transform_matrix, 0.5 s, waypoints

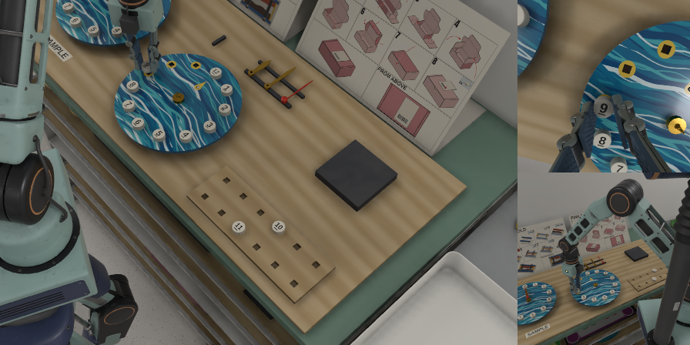R 320 427 79, 0 0 -100, 82 -57 0, 24. Base. Camera 187 -651 1192, 20 53 -83, 94 -35 0
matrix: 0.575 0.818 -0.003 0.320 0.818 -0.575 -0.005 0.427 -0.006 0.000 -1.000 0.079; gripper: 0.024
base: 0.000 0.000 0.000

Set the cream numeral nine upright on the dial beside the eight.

matrix: 0.575 0.818 -0.003 0.320 0.818 -0.575 -0.005 0.425 -0.006 0.000 -1.000 0.067; gripper: 0.000
